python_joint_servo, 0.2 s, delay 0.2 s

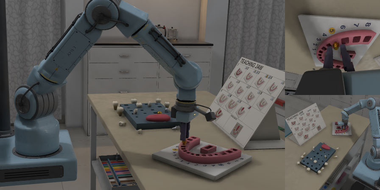R joints 48 36 33 105 -41 55 -154, 511 -206 72, 0 0 -100, 66 75 0, 19. Torso joints 522. Base. Camera 41 -1372 494, 26 94 -23, 96 -26 3
arm.servo_j([0.833, 0.630, 0.573, 1.835, -0.708, 0.952, -2.695])
arm.gripper.move(0.019)
torso.move(0.522)
base.move(0.000, 0.000, 0.000)

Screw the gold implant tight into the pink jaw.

arm.servo_j([0.823, 0.646, 0.565, 1.837, -0.714, 0.931, -2.676])
arm.gripper.move(0.009)
